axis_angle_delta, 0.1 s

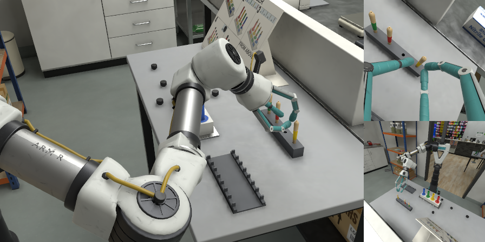R 708 -344 118, 68 -10 -73, -15 -99 -1, 16, tips 0 -29 199, 6 3 200, -6 3 199. Base. Camera 41 -855 679, 47 68 -56, 80 -60 -6

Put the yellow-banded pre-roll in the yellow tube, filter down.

position: 0.5 -0.9 -0.3; rotation: -0.30 -0.37 -0.88 0.7; gripper: 1.5; thumb: 0.0 0.1 0.0; index: -0.1 0.0 0.0; middle: 0.0 0.0 0.0
base: 0.0 0.0 0.0
